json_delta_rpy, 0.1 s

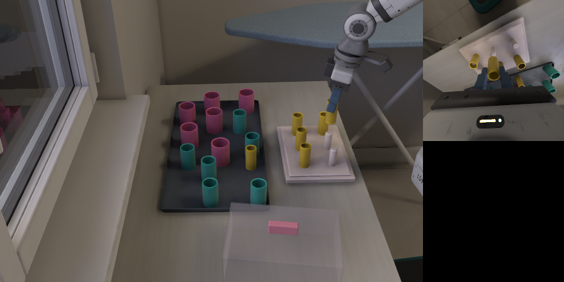R 378 -165 159, 16 -8 -98, 46 89 0, 26. Camera 796 889 821, -8 -82 -57, -99 13 -4

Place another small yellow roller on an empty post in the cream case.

{"arm": {"position": {"x": 0.2, "y": -0.4, "z": -6.6}, "grip": 0.20}}
